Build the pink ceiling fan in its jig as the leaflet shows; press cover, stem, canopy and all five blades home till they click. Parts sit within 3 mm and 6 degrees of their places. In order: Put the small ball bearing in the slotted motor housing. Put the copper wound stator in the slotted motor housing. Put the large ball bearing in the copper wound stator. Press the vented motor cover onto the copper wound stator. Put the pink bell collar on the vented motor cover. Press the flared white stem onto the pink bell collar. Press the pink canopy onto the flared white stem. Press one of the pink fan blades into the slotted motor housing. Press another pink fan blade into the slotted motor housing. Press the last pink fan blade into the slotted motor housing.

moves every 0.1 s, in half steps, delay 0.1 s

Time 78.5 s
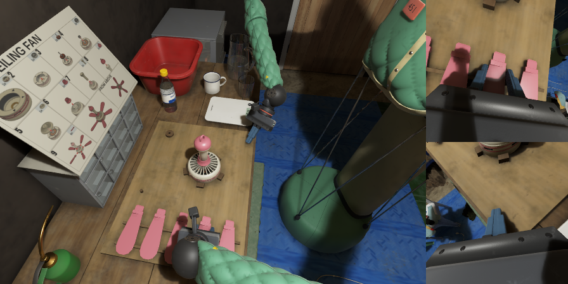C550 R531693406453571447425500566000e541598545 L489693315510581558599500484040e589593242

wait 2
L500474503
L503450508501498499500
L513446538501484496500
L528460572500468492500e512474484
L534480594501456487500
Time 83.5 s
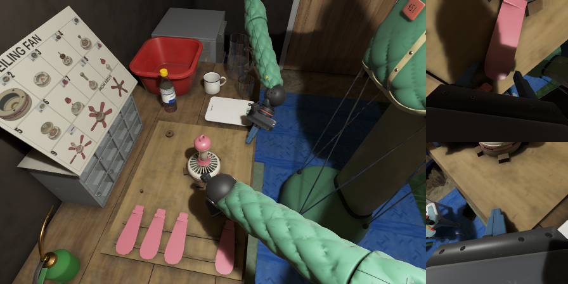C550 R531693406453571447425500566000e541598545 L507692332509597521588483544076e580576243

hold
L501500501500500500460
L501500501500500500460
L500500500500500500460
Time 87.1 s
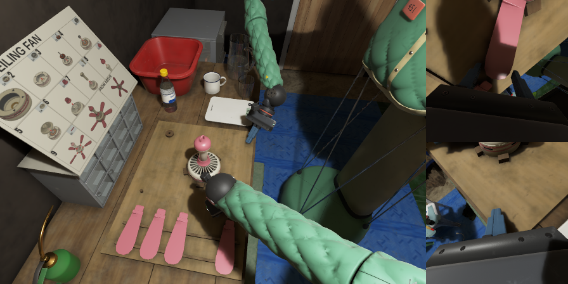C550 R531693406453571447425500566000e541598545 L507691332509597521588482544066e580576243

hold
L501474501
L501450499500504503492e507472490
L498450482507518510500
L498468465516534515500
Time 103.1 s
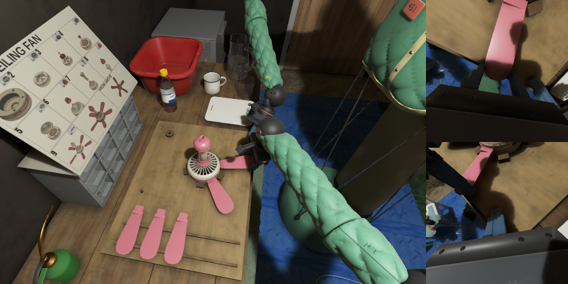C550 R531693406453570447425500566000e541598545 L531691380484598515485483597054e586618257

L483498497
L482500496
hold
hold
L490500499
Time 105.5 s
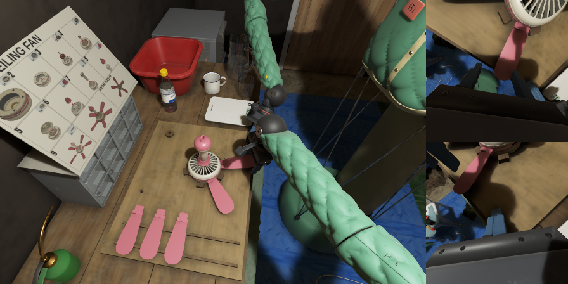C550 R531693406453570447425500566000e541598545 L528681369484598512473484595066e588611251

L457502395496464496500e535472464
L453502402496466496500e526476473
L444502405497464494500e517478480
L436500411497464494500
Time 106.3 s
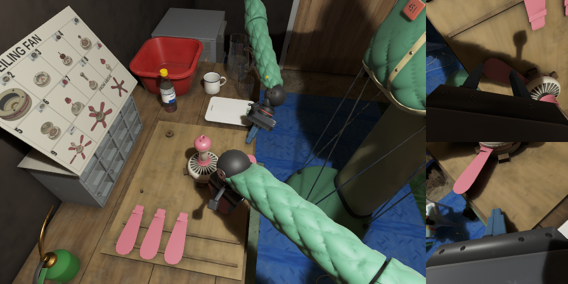C550 R531693406453570447425500566000e541598545 L501681331490600501427492568058e595603243

L399500475499468496500
L392500485499468496500
L395502494500470494500
L394500498500472497500
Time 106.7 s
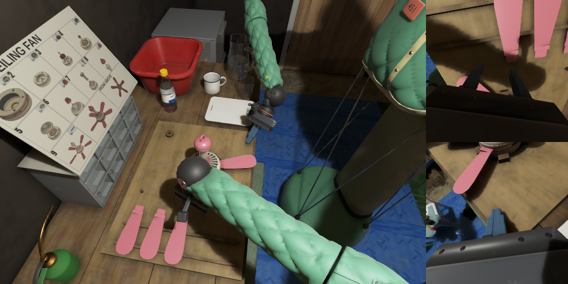C550 R531693406453570447425500566000e541598545 L479681325495600499413496549058e583604251

L394502498500474497500
L394502498500478497500
L391502498501478499500
L395504496501480499500
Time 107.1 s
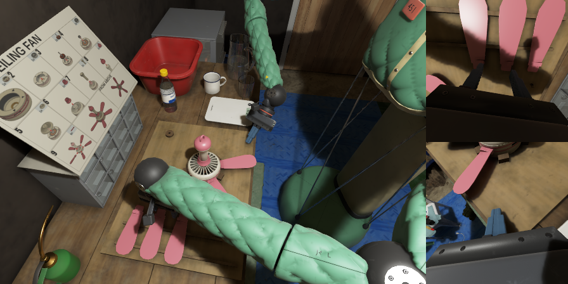C550 R531693406453570447425500566000e541598545 L455681324498600500405498531058e568606265

L395504496499482499500
L402506498499482499500
L435518498500488500500
L467528499
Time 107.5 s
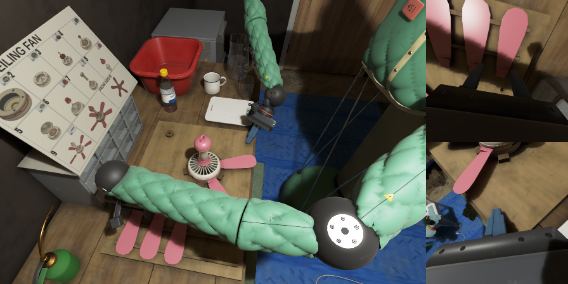C550 R531693406453570447425500566000e541598545 L433682323501600500402501517058e553605284

L492522500499498501500
L500508500
hold
hold
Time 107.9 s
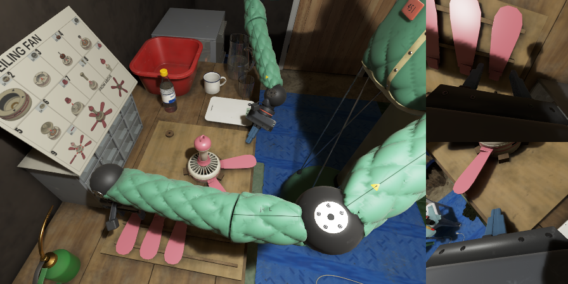C550 R531693406453570447425500566000e541598545 L431686323501600500401501516058e550606290

hold
hold
L501518501
L501534501
L501540501
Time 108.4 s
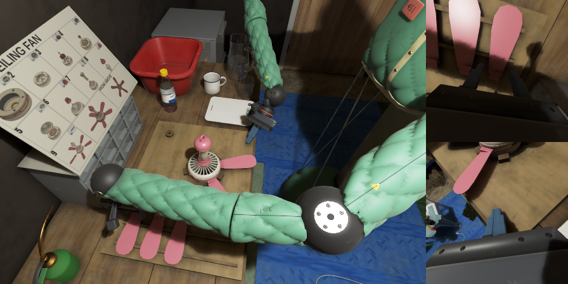C550 R531693406453570447425500566000e541598545 L431687323500600500401500516058e550606290

L500534500
L500520500
hold
L503500500
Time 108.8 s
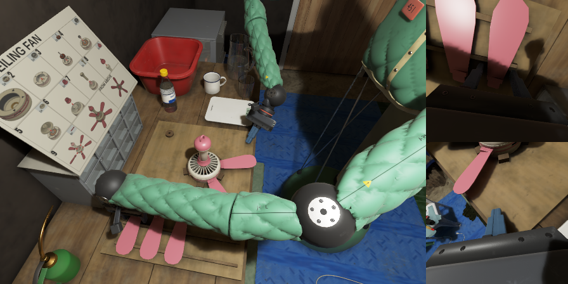C550 R531693406453570447425500566000e541598545 L431694324501600500401501516058e549609293

L503500500499500501460
L501500499500500500460
L501500499500500500460
L501500501500500500460
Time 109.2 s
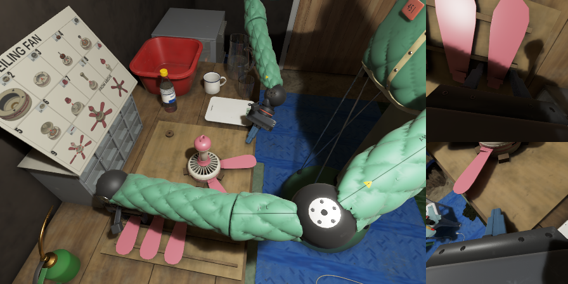C550 R531693406453570447425500566000e541598545 L431694323500600500401500516050e549609293

L501502501500500500490
L500502500501500501490
L501502499501500501490
L501502499500500500500
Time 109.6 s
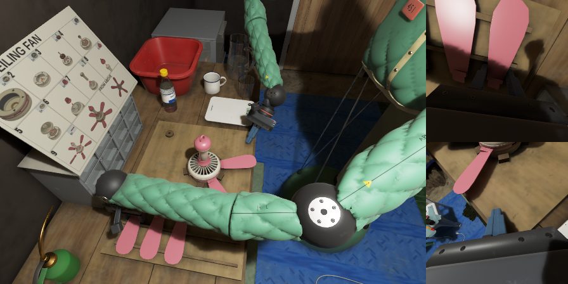C550 R531693406453570447425500566000e541598545 L431694324500600500401500516041e549609293

hold
hold
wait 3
L503478500
L507454504500502500500
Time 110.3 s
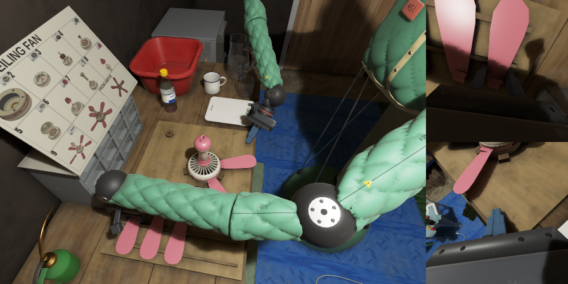C550 R531693406453570447425500566000e541598545 L431694324500600500401500516041e549609293

L529444522500512497500
L556456546498522493500
L576476559497528492500
L585494568497532492500
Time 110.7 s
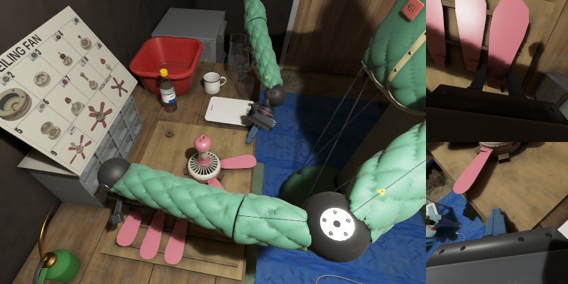C550 R531693406453570447425500566000e541598545 L437684328502600499403502524041e552606286

L585506568497536489500
L585506568496544487500
L579508562494548486500
L567514551493548487500
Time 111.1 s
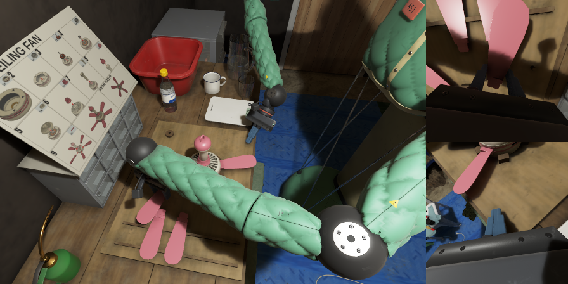C550 R531693406453570447425500566000e541598545 L455683342508600494414509550041e556607281

L547530537496536490500
L527542524497518494500
L517532514
L516514512500502500500
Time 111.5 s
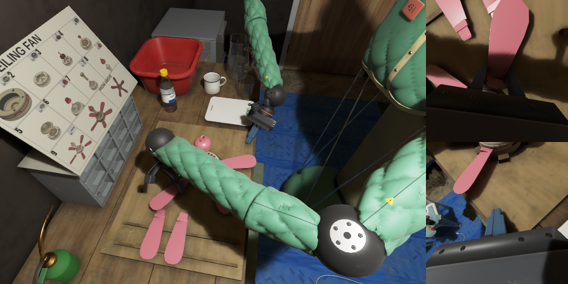C550 R531693406453570447425500566000e541598545 L465689350512599488430517569041e556609282

L510504507
hold
L501502501
hold
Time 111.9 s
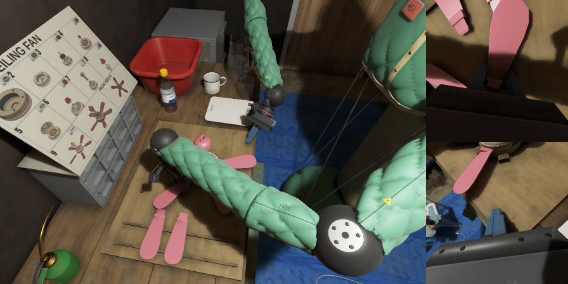C550 R531693406453570447425500566000e541598545 L467690352512599488430517570041e557610282

hold
hold
L503500506
L506500511
L510502513
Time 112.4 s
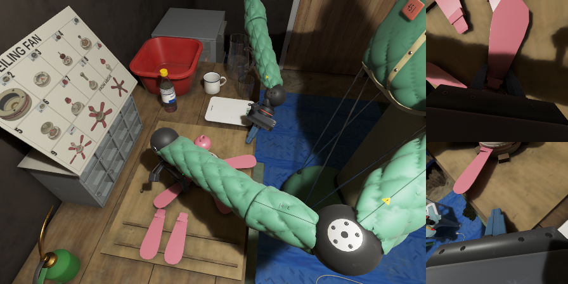C550 R531693406453570447425500566000e541598545 L467690353512599488430517570041e556610283

L512502511
hold
hold
hold
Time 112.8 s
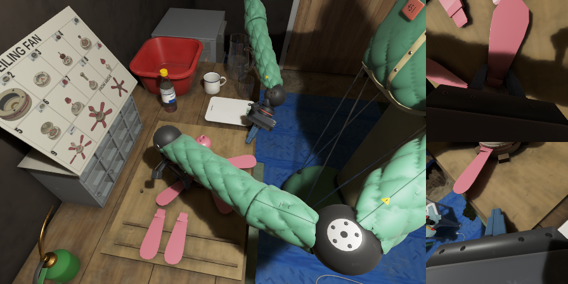C550 R531693406453570447425500566000e541598545 L468690355512599488430517570041e557610283

L506502506e493492504
L510500510e496496504
L512500511
L513502510
L509500505
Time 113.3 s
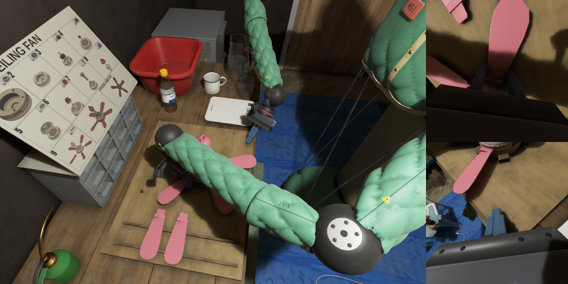C550 R531693406453570447425500566000e541598545 L470690357512599488430517570041e557610283

hold
hold
L503500503499500499535
hold
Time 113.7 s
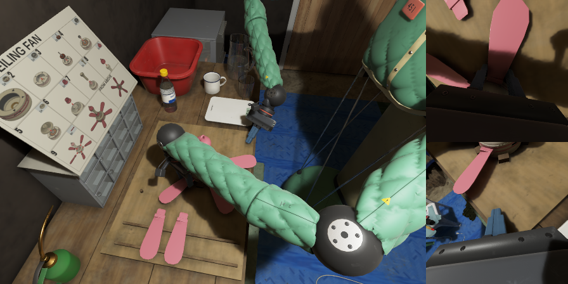C550 R531693406453570447425500566000e541598545 L471690357512599488430517570041e557610282

hold
hold
L500502500
hold
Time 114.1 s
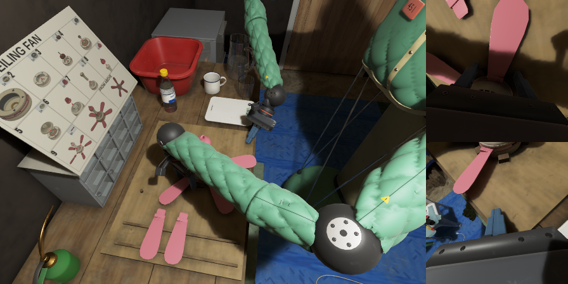C550 R531693406453570447425500566000e541598545 L471690357512598487431518570076e556610283

L496502493
L484502482
L470504468
L457504456
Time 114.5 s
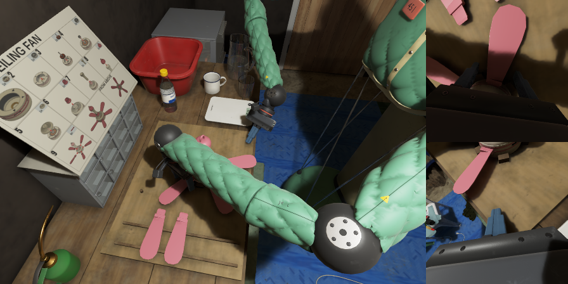C550 R531693406453570447425500566000e541598545 L468691355513598487431518570076e556610283

L450504449501500501500
L448504447
L455504454
L468504467
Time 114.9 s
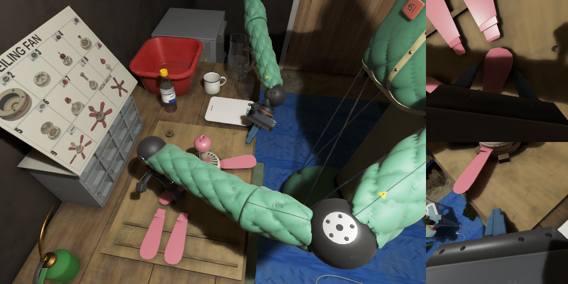C550 R531693406453570447425500566000e541598545 L457691344513598488430517570076e554608285

L480504478
L493502490
hold
hold
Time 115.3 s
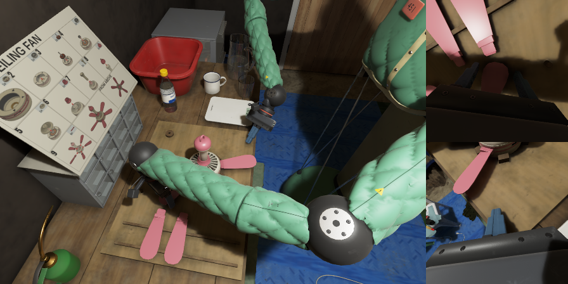C550 R531693406453570447425500566000e541598545 L454692340512598488430517570076e553607286

hold
L501502499500500500460
L501502499500500500460
L503500500500500500460
L501500501500500500460
L500502500500500500460
